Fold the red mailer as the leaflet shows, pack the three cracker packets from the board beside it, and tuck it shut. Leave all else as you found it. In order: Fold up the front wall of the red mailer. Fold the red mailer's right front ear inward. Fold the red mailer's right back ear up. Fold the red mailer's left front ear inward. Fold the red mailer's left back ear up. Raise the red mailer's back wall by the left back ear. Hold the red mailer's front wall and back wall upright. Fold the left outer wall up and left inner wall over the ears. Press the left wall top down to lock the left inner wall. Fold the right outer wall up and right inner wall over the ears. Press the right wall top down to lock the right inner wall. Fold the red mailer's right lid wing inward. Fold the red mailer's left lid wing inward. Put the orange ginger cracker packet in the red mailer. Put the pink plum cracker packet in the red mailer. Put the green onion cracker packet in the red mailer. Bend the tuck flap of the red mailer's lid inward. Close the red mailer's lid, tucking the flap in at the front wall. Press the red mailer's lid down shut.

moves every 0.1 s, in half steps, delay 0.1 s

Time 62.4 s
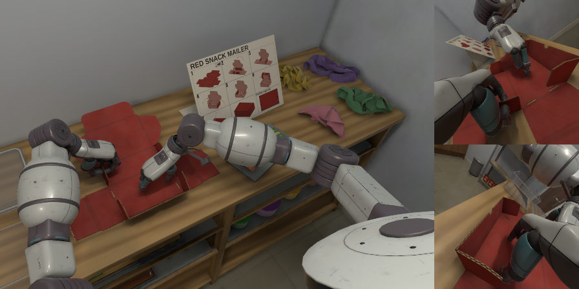C548 R468753424489598515417499444050t520510653i521605655m508554591e604705416 L428747426497600505416500445000t523454632i528436636m509445583e431708306

L520512471502500502500
L522518470502500502500m500499497
L520522471504502501500
L518528473502502502500
L517532477502500502500
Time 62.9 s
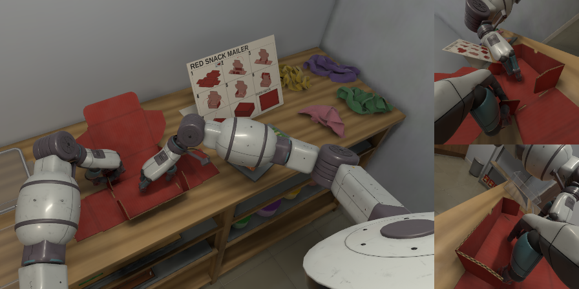C548 R469753424489598515417499444050t519510653i521605655m508554591e604705416 L433748418494599509416500445000t523454632i528436636m509444579e429714295

L515534481502500502500
L510534484
L507532491500502500500
L503526495
L500522500
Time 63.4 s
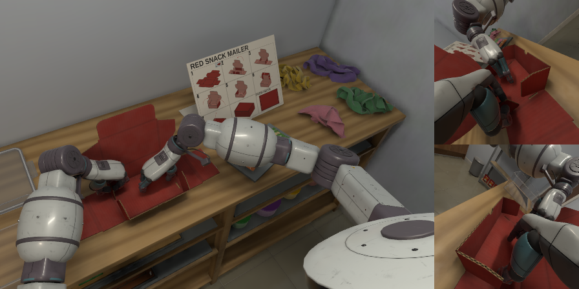C548 R469753424489598515417499444050t519510653i521605655m508554591e604705416 L436752413492599512416500445000t524454632i528436636m509444579e429718288

hold
hold
R499526508t502501500i501500500
R499510506t502499501i501502500m500500501
R501470504497502496500t502496500i501504500
R502424500497504496500t502495500i501504500m500500501
